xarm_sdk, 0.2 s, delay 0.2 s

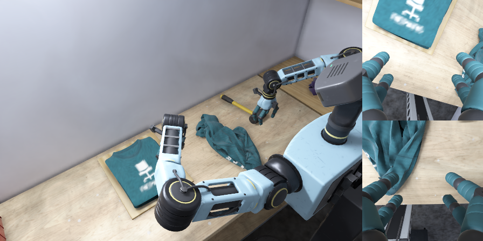R 439 -201 1101, 0 -1 -100, 0 -100 1, 63, tips 19 -40 131, 19 39 131, -19 39 131, -19 -39 131. L 447 323 1213, 29 -6 -96, 40 -90 17, 91, tips 19 54 131, 19 -54 131, -19 -54 131, -19 54 131. Base. Camera -153 632 2049, 61 -37 -71, -56 -83 -5
right.set_servo_cartesian([439.1, -201.2, 1101.0, 179.4, 0.2, -0.1])
right.set_gripper_position(478)
right.move_thumb(18.6, -39.8, 130.7)
right.move_index(18.6, 39.2, 131.0)
right.move_middle(-18.6, 39.0, 130.7)
right.move_ring(-18.6, -39.2, 130.9)
left.set_servo_cartesian([447.5, 323.1, 1213.1, 169.7, -13.9, 26.3])
left.set_gripper_position(696)
left.move_thumb(18.6, 54.0, 131.1)
left.move_index(18.6, -53.6, 131.0)
left.move_middle(-18.6, -53.6, 131.0)
left.move_ring(-18.6, 53.6, 131.0)
base.move(0.0, 0.0, 0.0)

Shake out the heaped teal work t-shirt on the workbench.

right.set_servo_cartesian([439.3, -201.5, 1101.0, 179.4, 0.1, 0.0])
right.set_gripper_position(482)
right.move_thumb(18.6, -40.0, 130.7)
right.move_middle(-18.6, 38.8, 130.7)
right.move_ring(-18.6, -39.0, 130.9)
left.set_servo_cartesian([466.1, 267.0, 1191.7, 158.4, -28.4, 1.6])
left.set_gripper_position(697)
left.move_thumb(18.6, 54.3, 130.7)
left.move_index(18.6, -53.7, 130.9)
left.move_middle(-18.6, -53.7, 130.9)
left.move_ring(-18.6, 53.7, 130.9)
base.move(0.1, -0.1, 0.0)
